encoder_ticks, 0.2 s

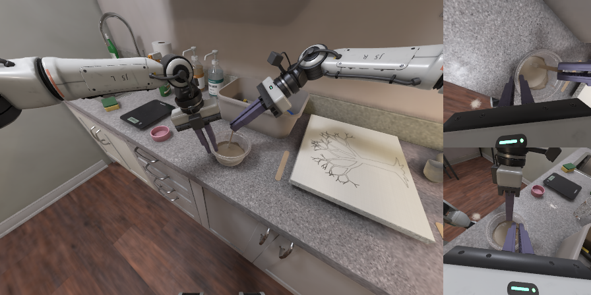R joints 110 32 -117 76 -26 58 109, 546 -44 122, -4 71 -71, 100 4 -1, 8. L joints 102 24 -101 85 -72 71 66, 510 33 53, 3 -26 -97, 12 -96 26, 14. Torso joints 352. Base. Head 0 45. Camera 152 0 413, 71 0 -71, 0 -100 0
3302,2418,718,2912,1750,2712,3284,8,3212,2319,898,3021,1229,2858,2795,14,352,0,0,2048,2047,2560

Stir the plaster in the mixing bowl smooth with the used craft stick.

3334,2438,704,3026,1732,2635,3336,0,3213,2321,898,3023,1228,2857,2796,0,352,0,0,2048,2047,2560
